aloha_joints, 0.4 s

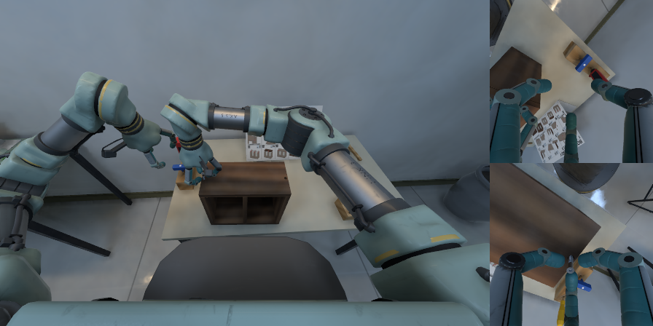R joints 86 -8 -85 82 -135 117 137, 433 144 278, -1 0 -100, -5 100 0, 21, tips 0 -19 132, 16 10 132, -16 10 132. L joints 66 51 -46 123 -164 142 76, 483 279 343, 32 1 -95, 28 96 10, 64, tips 0 40 146, 34 -20 146, -35 -20 147. Torso joints 434. Base. Head 0 49. Camera 105 3 727, 66 0 -76, 0 -100 0
[1.153, 0.885, -0.811, 2.138, -2.864, 2.480, 1.323, 0.45, 0.000, 0.040, 0.146, 0.034, -0.020, 0.146, -0.035, -0.020, 0.147, 1.492, -0.145, -1.476, 1.424, -2.351, 2.049, 2.391, 0.15, 0.000, -0.019, 0.132, 0.016, 0.010, 0.132, -0.016, 0.010, 0.132, 0.434, 0.000, 0.000, 0.000, 0.001, 0.851]

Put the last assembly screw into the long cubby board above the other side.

[1.147, 0.885, -0.811, 2.140, -2.866, 2.477, 1.325, 0.45, 0.000, 0.040, 0.147, 0.035, -0.020, 0.146, -0.035, -0.020, 0.147, 1.568, -0.116, -1.422, 1.458, -2.326, 2.133, 2.373, 0.14, 0.000, -0.018, 0.132, 0.015, 0.009, 0.132, -0.016, 0.010, 0.132, 0.436, 0.000, 0.000, 0.000, 0.002, 0.851]
